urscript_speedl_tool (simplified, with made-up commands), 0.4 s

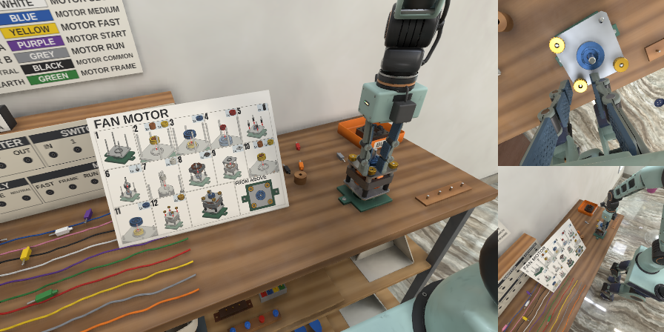R 262 356 474, 1 100 0, 99 -1 13, 31. Base. Camera 489, -3 59 81, 100 6 0

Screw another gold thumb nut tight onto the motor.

speedl(in_tool([-0.001, 0.000, -0.017, 0.01, 0.00, 0.01]), a=5)
rq_move(207)
set_base([0.000, 0.000, 0.000])
